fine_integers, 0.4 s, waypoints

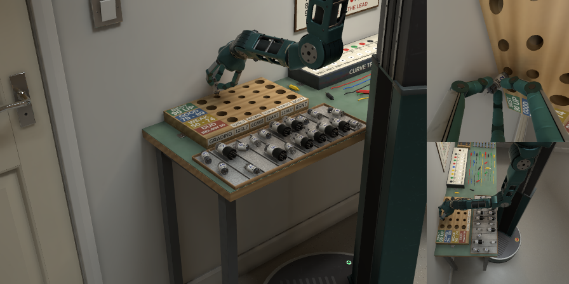R 340 -377 90, 43 -34 -84, 21 94 -28, 18, tips 0 -20 153, 13 7 150, -16 9 152. Base. Camera 450 1356 859, -4 -87 -49, -100 8 -4
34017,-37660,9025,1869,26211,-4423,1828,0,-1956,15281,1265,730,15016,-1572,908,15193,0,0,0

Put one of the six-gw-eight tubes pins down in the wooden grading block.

34013,-37514,7667,1938,25998,-4702,313,0,-1599,15106,1303,737,15032,-1104,747,15027,0,0,2
